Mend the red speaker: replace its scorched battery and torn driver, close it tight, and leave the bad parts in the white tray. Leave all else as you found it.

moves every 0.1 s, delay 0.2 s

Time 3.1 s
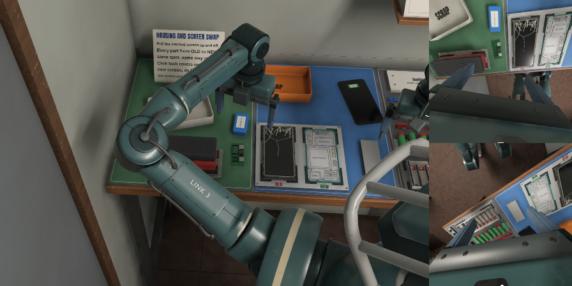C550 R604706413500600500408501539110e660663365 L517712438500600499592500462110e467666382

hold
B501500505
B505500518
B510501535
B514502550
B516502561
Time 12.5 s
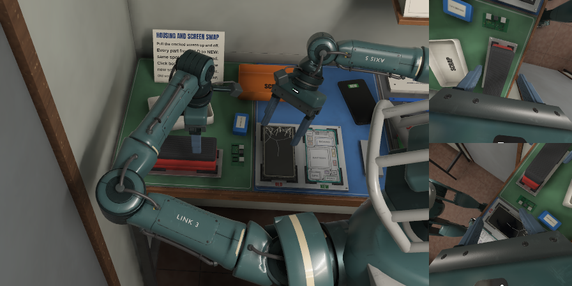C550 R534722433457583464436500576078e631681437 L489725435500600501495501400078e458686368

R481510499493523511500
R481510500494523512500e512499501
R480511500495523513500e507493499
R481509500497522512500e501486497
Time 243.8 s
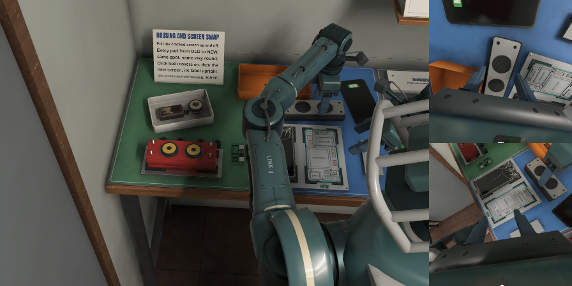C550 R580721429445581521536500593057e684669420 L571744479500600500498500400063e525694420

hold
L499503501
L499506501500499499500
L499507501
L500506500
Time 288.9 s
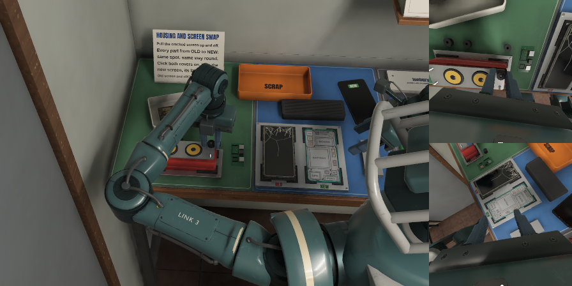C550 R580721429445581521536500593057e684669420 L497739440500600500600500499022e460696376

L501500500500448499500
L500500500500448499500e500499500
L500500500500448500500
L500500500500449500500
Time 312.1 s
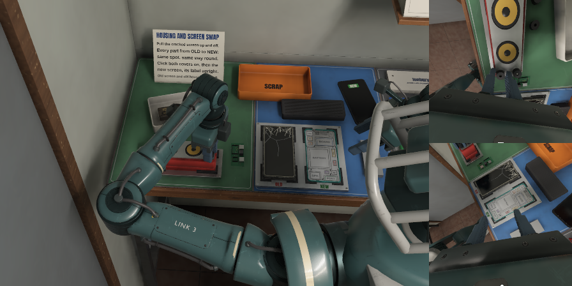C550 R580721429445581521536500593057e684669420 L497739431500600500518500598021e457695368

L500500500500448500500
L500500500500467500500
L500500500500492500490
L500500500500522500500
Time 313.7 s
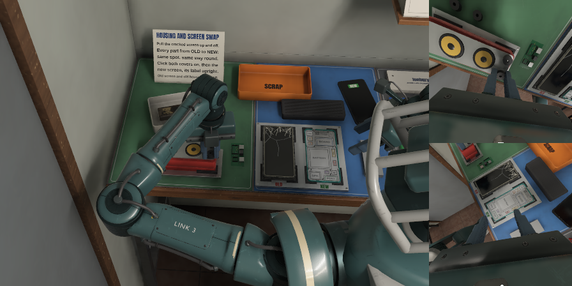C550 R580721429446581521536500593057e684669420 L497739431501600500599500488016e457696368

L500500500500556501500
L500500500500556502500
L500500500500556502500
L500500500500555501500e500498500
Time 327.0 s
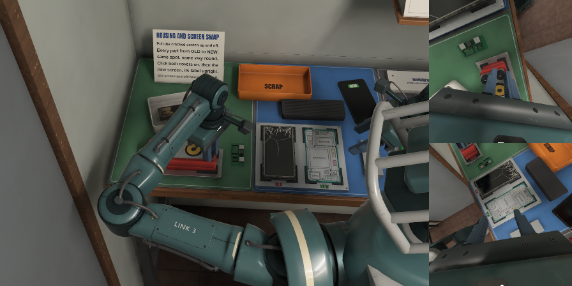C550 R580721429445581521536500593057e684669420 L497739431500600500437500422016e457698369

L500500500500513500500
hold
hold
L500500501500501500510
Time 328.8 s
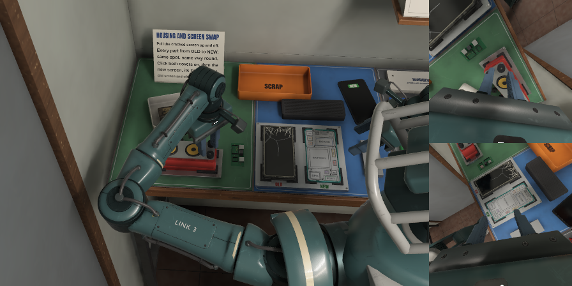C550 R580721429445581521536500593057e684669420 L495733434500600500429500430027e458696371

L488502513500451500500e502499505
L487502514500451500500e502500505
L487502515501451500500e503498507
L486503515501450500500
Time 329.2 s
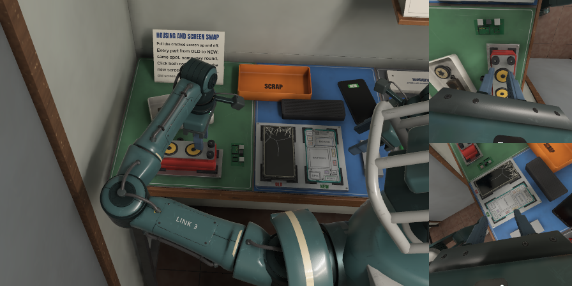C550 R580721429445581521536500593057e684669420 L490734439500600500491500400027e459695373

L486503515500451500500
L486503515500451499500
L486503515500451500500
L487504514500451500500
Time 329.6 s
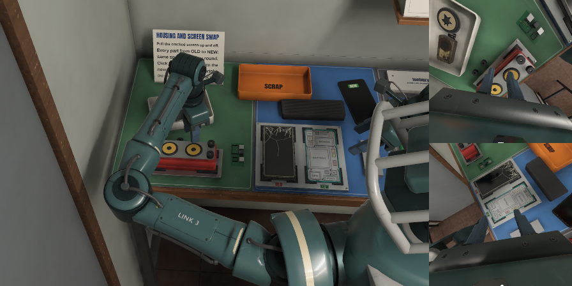C550 R580721429445581521536500593057e684669420 L484735445500600500561500420027e460696377

L489508512500453500500e503498505
L491518510501464500500e502501505
L492525509501477500500
L495524506500488500500
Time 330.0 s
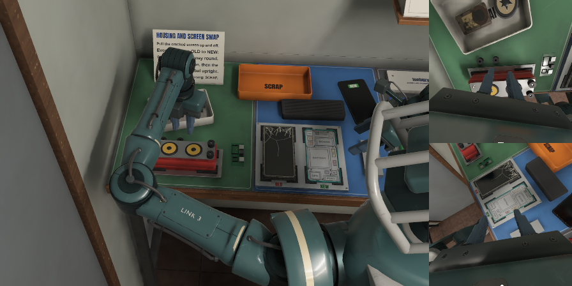C550 R580721429445581521536500593057e684669420 L478738451500600500598500478027e462696379

L498517502
L500509500500499500500
hold
hold
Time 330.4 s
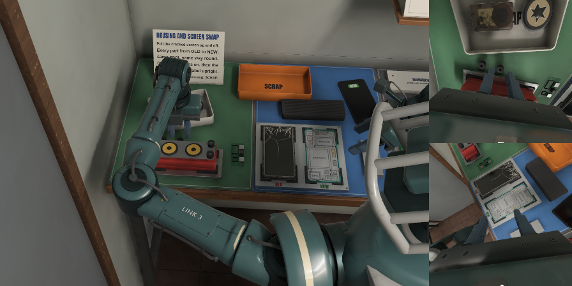C550 R580721429445581521536500593057e684669420 L477747453500600500600500494027e462699380

L499504500
L499507500
L500510500
L500511500
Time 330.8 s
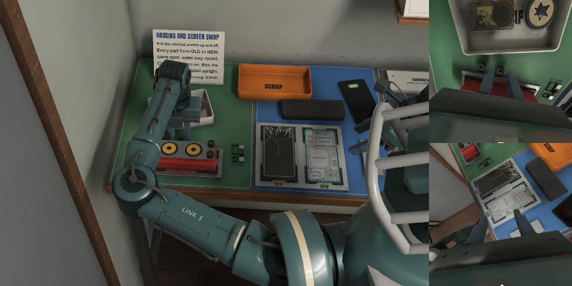C550 R580721429445581521536500593057e684669420 L477749453500600500600500494027e462699380

L500509500
L500507500
hold
hold
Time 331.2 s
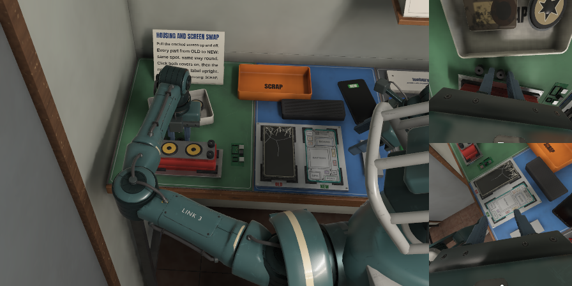C550 R580721429445581521536500593057e684669420 L477752453500600500600500494027e462701380

L500499500501500500484
hold
L500500500
hold
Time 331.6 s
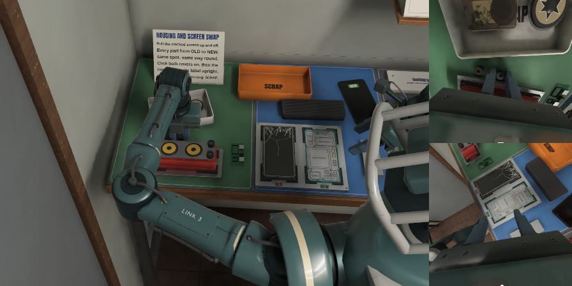C550 R580721429445581521536500593057e684669420 L477753453500600501600500494017e461701379

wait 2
L500499500500501500490
L500498500
L500495501
L500492500
L500490500
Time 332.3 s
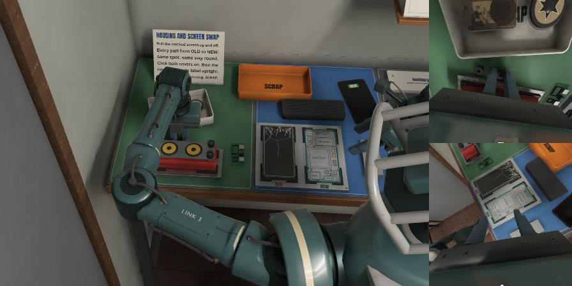C550 R580721429445581521536500593057e684669420 L477752453500600501600500494016e462701379

L500487500500499500500
L500481500499498500500
L499476498499494500500
L496475494500482500500
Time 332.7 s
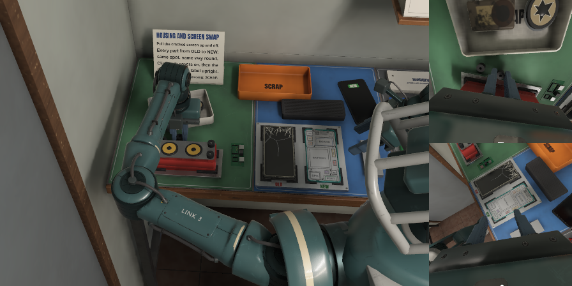C550 R580721429445581521536500593057e684669420 L477747453500600500600500494016e462699380

L492476490500470500500
L491484489500460500500e496491491
L491492489500453500500
L490497489500450500500
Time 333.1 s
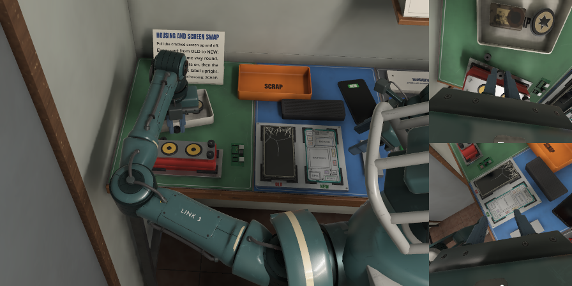C550 R580721429445581521536500593057e684669420 L474736450500600500596500527016e461695377

L490499488500450500500
L490499487500450499500
L490498487500450499500
L490498487500450500500e495498485
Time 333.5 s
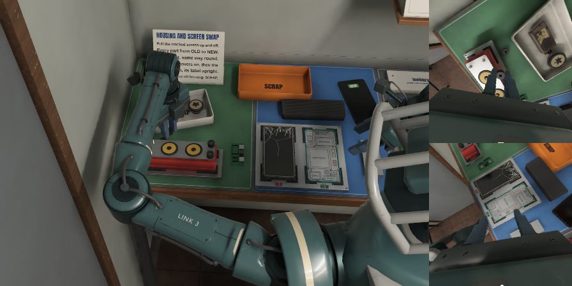C550 R580721429445581521536500593057e684669420 L470735445500600500553500585016e458696372

L489499487500450500500
L490498487500450500500
L490499487500450500500
L491499489500452500500
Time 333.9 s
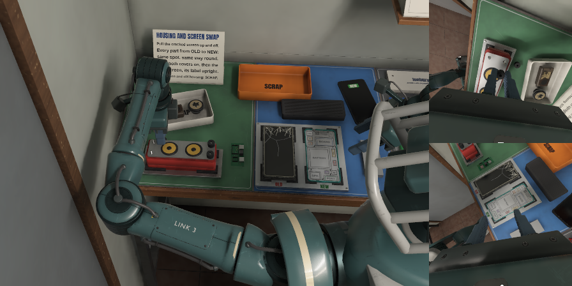C550 R580721429445581521536500593057e684669420 L465734440500600500480500598016e456696366

L492499490500456500500
L493501492500467500500
L495502494500480500500
L497502497500490500500
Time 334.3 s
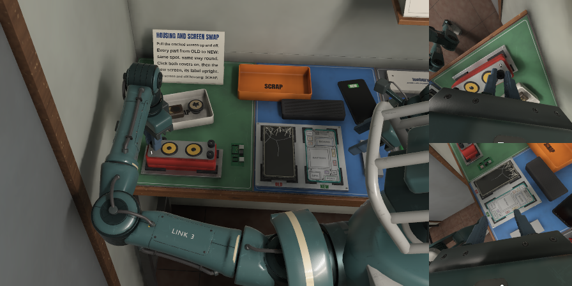C550 R580721429445581521536500593057e684669420 L462734435500600500423500564016e455697362

hold
hold
hold
hold
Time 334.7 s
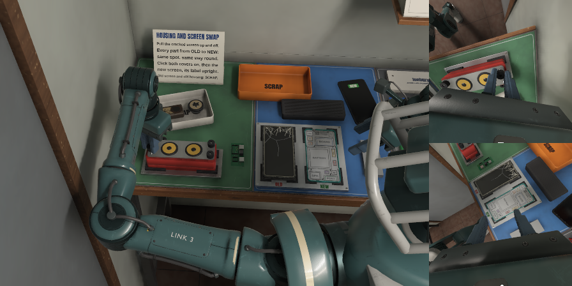C550 R580721429445581521536500593057e684669420 L461735434500600500415500553016e455697361

L501500500
L501501500
L501503500
L500505500
L500506500
L500505500e500497499
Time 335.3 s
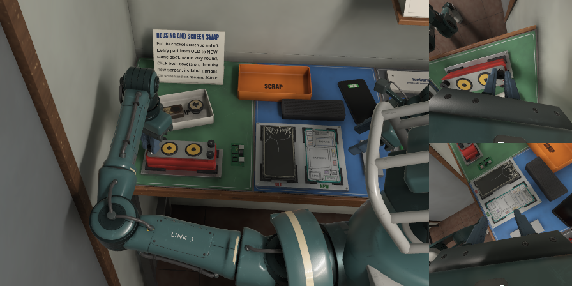C550 R580721429445581521536500593057e684669420 L461735434500600500415500553016e455697361

L500505500
L500506500
hold
L500506500500501499500
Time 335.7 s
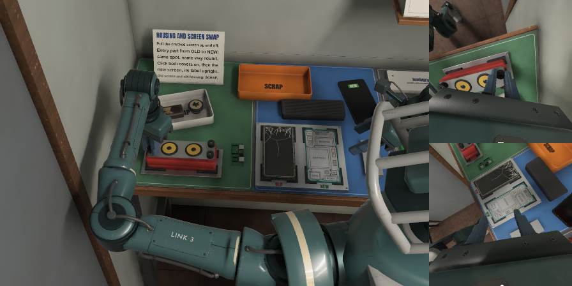C550 R580721429445581521536500593057e684669420 L461736434499600500415499553016e455696361

L500501500500500499500
hold
hold
hold
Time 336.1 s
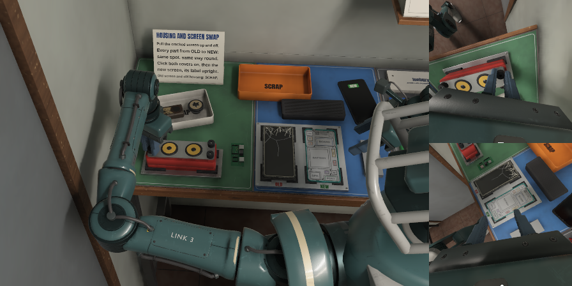C550 R580721429446581521536500593057e684669420 L461737434500600500415500553016e455697360

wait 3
L501501499
L501502499
L502502501
L501501502
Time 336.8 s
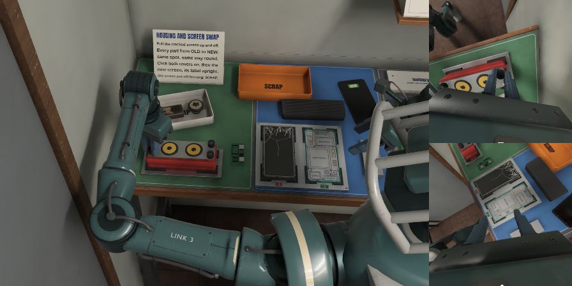C550 R580721429445581521536500593057e684669420 L461737434500600500415500553016e455697360

L500500503
L499499502
L498499500
hold
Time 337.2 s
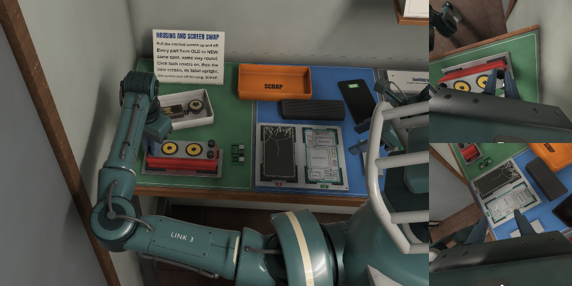C550 R580721429445581521536500593057e684669420 L461737434500600500415500553016e455697361

L500500500
L501501500
L501502500
hold
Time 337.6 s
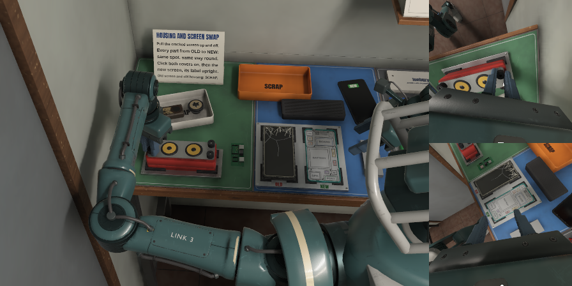C550 R580721429445581521536500593057e684669420 L461737434500600500415500553016e455697360

hold
hold
L500500500500524500500
L500500500500547500500
L500500500500555500500
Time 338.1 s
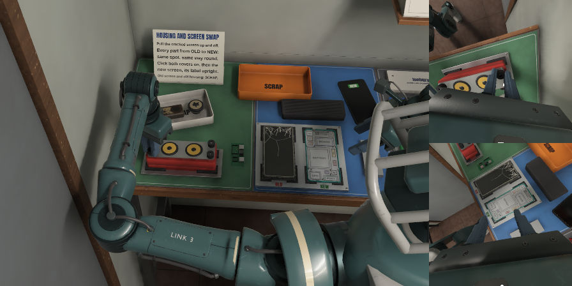C550 R580721429445581521536500593057e684669420 L461738434500600500418500557016e455697361

L500500500500555500500
L500500500500556500500e500499498
L500500500500556500500
L500500500500556501500
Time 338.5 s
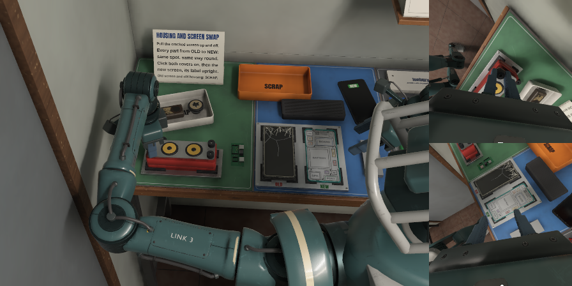C550 R580721429445581521536500593057e684669420 L461738434500600500485500599016e455697361

L500500500500555501500
L500500500500556500500e500499498
L500500500500556501500
L500500500500556501500
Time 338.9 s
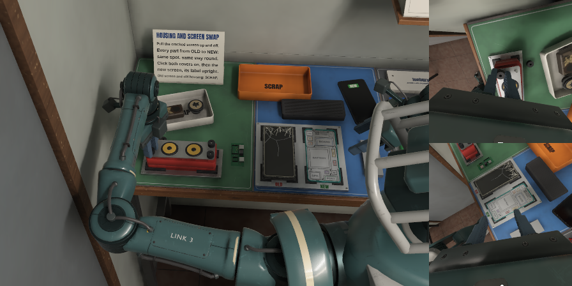C550 R580721429445581521536500593057e684669420 L461738434500600500563500577016e455697360

L500500500500556501500
L500500500500556501500
L500500500500555501500e500498499
L500500500500556501500
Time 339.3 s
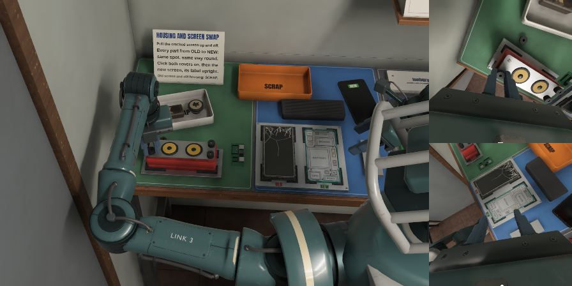C550 R580721429445581521536500593057e684669420 L461738434500600500600500505016e455698360

L500500500500556501500
L500500500500556501500
L500500500500556501500
L500500500500556501500e500499499
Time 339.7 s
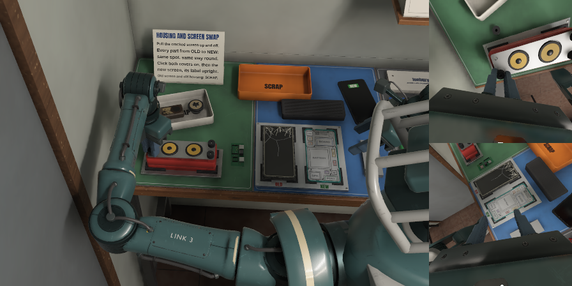C550 R580721429445581521536500593057e684669420 L461738434501600500570500429016e455698360

L500500500500556501500
L500500500500556501500
L500500500501556501500
L500500500501556501500e500498498
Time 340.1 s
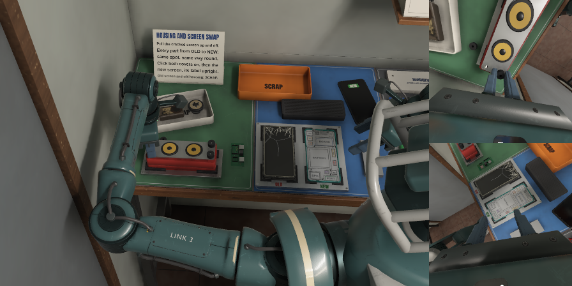C550 R580721429446581521536500593057e684669420 L461738434501600500495500400016e455698361

L500500500500556501500
L500500501500555501500
L500500501501552501500
L500500500501533501500
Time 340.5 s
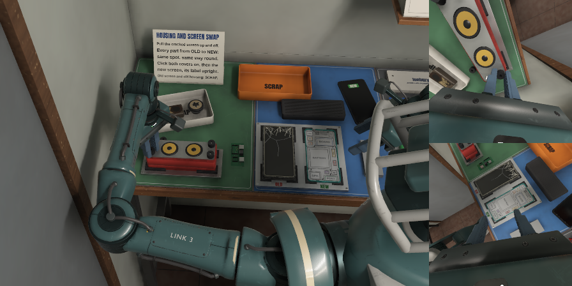C550 R580721429445581521536500593057e684669420 L461738434500600500422500437016e455698361

hold
L500500500500502500500
hold
hold
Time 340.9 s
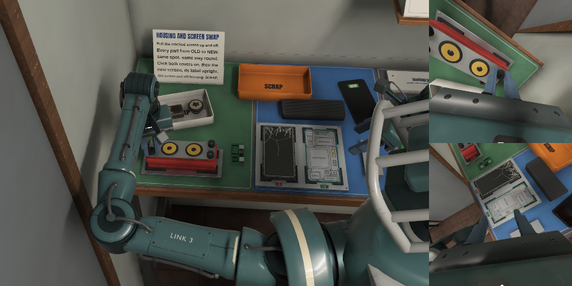C550 R580721429445581521536500593057e684669420 L461738434500600500404500472016e455698360

L500500500500477500510
L500500500500454500505e501497500
L500500500500445499500
L499499500500444499500
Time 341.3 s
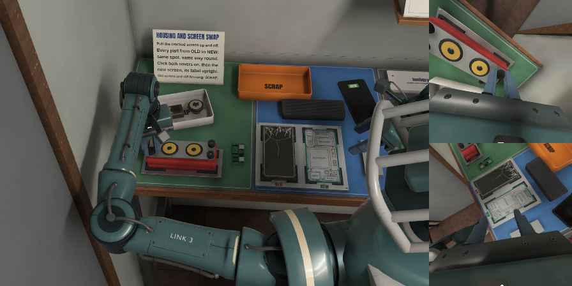C550 R580721429445581521536500593057e684669420 L461738434500600500413500451023e455697360

L500500500500444500500
L500501500500444500500
L500500500500445500500
L500500500500444500500e500497499
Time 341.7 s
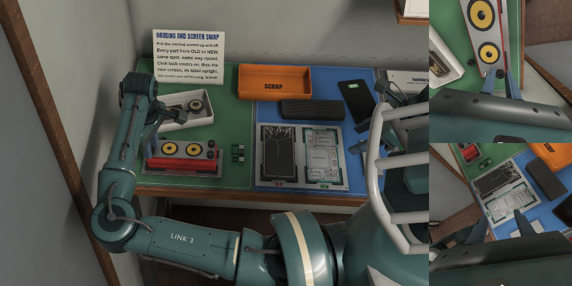C550 R580721429445581521536500593057e684669420 L461738434500600500478500402021e455698361

L500500500500445500500
L500500500500444500500
L500500500500444500500
L500500500501445500500
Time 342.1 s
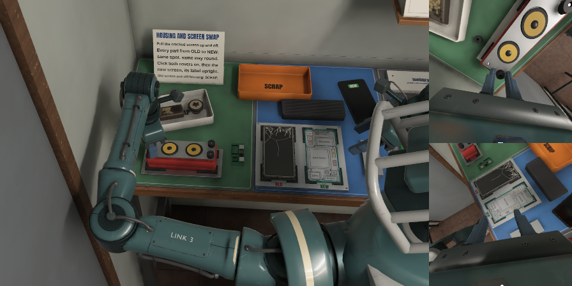C550 R580721429445581521536500593057e684669420 L461738434500600500558500418021e455697361

L500500500501444499500
L500500500500443499500e500498498
L500500500500444499500
L500500500500444500500
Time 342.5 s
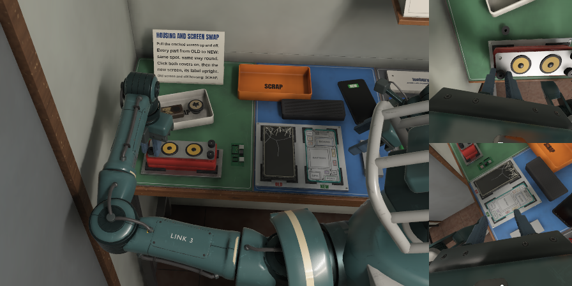C550 R580721429445581521536500593057e684669420 L461738434500600500599500488021e455698360

L500501500500444500500
L500500500500444500500
Re500500499 L500499500500444499500e500497499
L500500500500445499500
